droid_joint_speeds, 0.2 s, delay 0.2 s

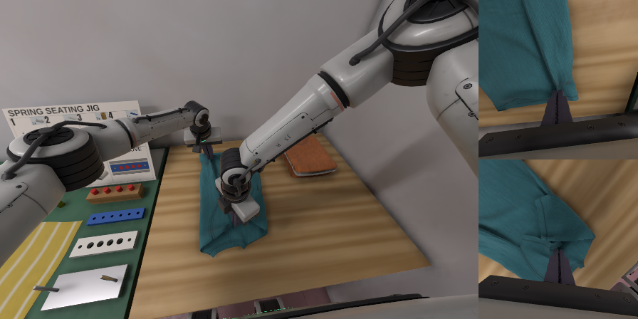R joints 115 2 -135 108 -72 43 149, 364 -27 783, 0 0 -100, -87 -49 -1, 2. L joints 85 4 -103 45 85 -63 45, 665 57 787, 28 -4 -96, -1 100 -4, 3. Torso joints 312. Base. Head -7 46. Camera 150 -10 1282, 69 -8 -72, -12 -99 0

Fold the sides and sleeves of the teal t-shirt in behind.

[0.00, 0.00, 0.00, -0.01, 0.01, 0.01, -0.01, 0.96, 0.00, 0.00, 0.00, 0.01, -0.01, 0.00, 0.01, 0.97, -0.001, 0.000, 0.000, 0.00, 0.00, 0.00]
